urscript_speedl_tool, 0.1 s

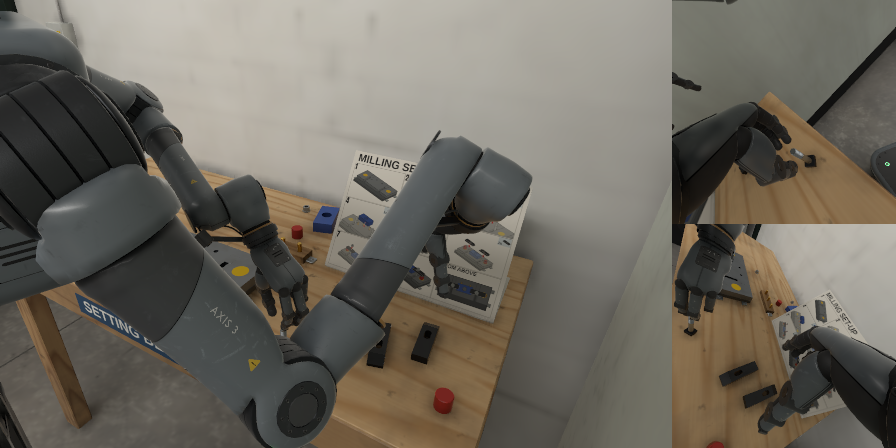R 156 416 597, 1 100 0, -32 0 95, 96, tips 17 -13 122, 29 106 123, 6 107 125, -18 107 121. L -91 532 609, 1 100 1, -74 0 67, 27, tips 17 -25 123, 25 -68 125, 6 -69 125, -13 -40 66. Base. Camera 637, 1 49 87, 100 -2 0

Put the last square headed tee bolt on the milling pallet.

speedl(in_tool([0.000, 0.000, 0.000, 0.00, 0.00, 0.00]), a=5) # right
rq_move(0) # right
set_thumb([0.000, 0.000, 0.000]) # right
set_index([0.000, 0.000, 0.000]) # right
set_middle([0.000, 0.000, 0.000]) # right
set_ring([0.000, 0.000, 0.000]) # right
speedl(in_tool([0.004, -0.010, 0.002, -0.04, -0.02, 0.06]), a=5) # left
rq_move(182) # left
set_thumb([0.000, 0.000, 0.000]) # left
set_index([0.000, 0.000, 0.000]) # left
set_middle([0.000, 0.000, 0.000]) # left
set_ring([0.000, 0.000, 0.000]) # left
set_base([0.000, 0.000, 0.00])
